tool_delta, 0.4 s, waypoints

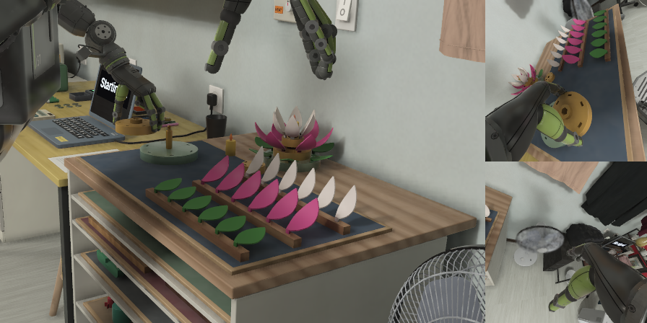R 31 106 711, 0 100 0, 100 0 8, 96, tips 15 -12 123, 21 106 124, 4 106 125, -13 107 122, -28 104 102. L -242 379 1512, -1 100 0, -93 0 36, 93, tips 15 7 124, 24 -100 125, 6 -100 125, -10 -42 56, -22 -41 51. Base. Camera 493, 1 29 96, 100 -4 0

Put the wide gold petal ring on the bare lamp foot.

R501501500 L425474490500501490485t501474503i499514502m500512501r499499499l501500500 B500500500
